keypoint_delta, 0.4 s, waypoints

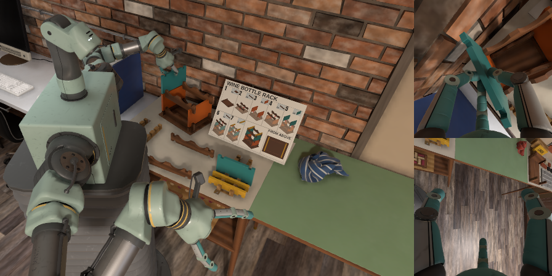R 69 623 406, 60 75 29, 60 -18 -78, 142, tips 0 -82 147, 71 41 147, -71 41 147. L -129 776 1443, 34 85 39, 73 2 -68, 12, tips 0 19 147, 7 -8 144, -8 -8 144. Base. Camera 1020, 4 64 76, 100 -6 0

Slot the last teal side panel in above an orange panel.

R500500500501500500500500499 L500501499521499484480497521t500509500i517495502m485495502 B500500499
